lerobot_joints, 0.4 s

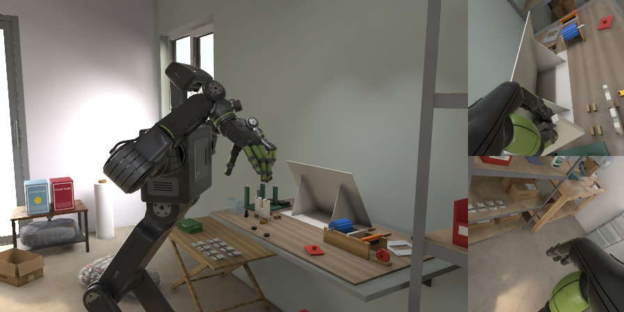R joints 100 80 -53 135 -92 111 -112, 325 -329 387, 0 0 -100, 94 -34 0, 96, tips 15 -12 123, 21 106 124, 4 106 125, -13 107 122, -28 104 102. L joints 77 118 -77 83 130 -72 -62, 238 632 254, 2 -2 -100, -92 39 -3, 4, tips 16 -36 124, 24 -55 126, 8 -55 125, -10 -43 56, -22 -42 51. Torso joints 425. Base. Camera 513 -1300 571, -22 97 -14, 97 22 0
{"right_j1.pos": 100.0, "right_j2.pos": 80.2, "right_j3.pos": -53.2, "right_j4.pos": 135.0, "right_j5.pos": -91.7, "right_j6.pos": 110.8, "right_j7.pos": -111.8, "right_grip.pos": 100, "right_thumb_x.pos": 14.9, "right_thumb_y.pos": -12.1, "right_thumb_z.pos": 123.1, "right_index_x.pos": 21.1, "right_index_y.pos": 105.7, "right_index_z.pos": 124.2, "right_middle_x.pos": 4.0, "right_middle_y.pos": 106.3, "right_middle_z.pos": 125.3, "right_ring_x.pos": -12.5, "right_ring_y.pos": 106.7, "right_ring_z.pos": 121.6, "right_little_x.pos": -28.1, "right_little_y.pos": 104.4, "right_little_z.pos": 102.2, "left_j1.pos": 76.7, "left_j2.pos": 117.7, "left_j3.pos": -77.5, "left_j4.pos": 82.8, "left_j5.pos": 129.7, "left_j6.pos": -72.1, "left_j7.pos": -62.1, "left_grip.pos": 4, "left_thumb_x.pos": 15.6, "left_thumb_y.pos": -35.8, "left_thumb_z.pos": 124.1, "left_index_x.pos": 23.5, "left_index_y.pos": -54.6, "left_index_z.pos": 125.7, "left_middle_x.pos": 8.2, "left_middle_y.pos": -55.2, "left_middle_z.pos": 125.3, "left_ring_x.pos": -10.0, "left_ring_y.pos": -42.5, "left_ring_z.pos": 55.9, "left_little_x.pos": -22.0, "left_little_y.pos": -42.1, "left_little_z.pos": 50.7, "t1.pos": 424.8, "forward.pos": 0.0, "left.pos": 0.0, "turn_left.pos": 0.0}

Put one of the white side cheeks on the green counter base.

{"right_j1.pos": 100.0, "right_j2.pos": 80.3, "right_j3.pos": -53.2, "right_j4.pos": 135.0, "right_j5.pos": -91.7, "right_j6.pos": 110.7, "right_j7.pos": -111.9, "right_grip.pos": 100, "right_thumb_x.pos": 14.9, "right_thumb_y.pos": -12.0, "right_thumb_z.pos": 123.1, "right_index_x.pos": 21.1, "right_index_y.pos": 105.6, "right_index_z.pos": 124.3, "right_middle_x.pos": 3.9, "right_middle_y.pos": 106.3, "right_middle_z.pos": 125.3, "right_ring_x.pos": -12.6, "right_ring_y.pos": 106.7, "right_ring_z.pos": 121.6, "right_little_x.pos": -28.2, "right_little_y.pos": 104.3, "right_little_z.pos": 102.2, "left_j1.pos": 77.7, "left_j2.pos": 111.4, "left_j3.pos": -76.7, "left_j4.pos": 66.3, "left_j5.pos": 131.2, "left_j6.pos": -87.9, "left_j7.pos": -81.2, "left_grip.pos": 0, "left_thumb_x.pos": 19.3, "left_thumb_y.pos": -62.8, "left_thumb_z.pos": 112.2, "left_index_x.pos": 20.5, "left_index_y.pos": -39.6, "left_index_z.pos": 119.6, "left_middle_x.pos": 5.2, "left_middle_y.pos": -41.2, "left_middle_z.pos": 117.3, "left_ring_x.pos": -10.0, "left_ring_y.pos": -43.5, "left_ring_z.pos": 55.9, "left_little_x.pos": -21.6, "left_little_y.pos": -42.1, "left_little_z.pos": 50.5, "t1.pos": 424.8, "forward.pos": 0.0, "left.pos": 0.0, "turn_left.pos": 0.0}
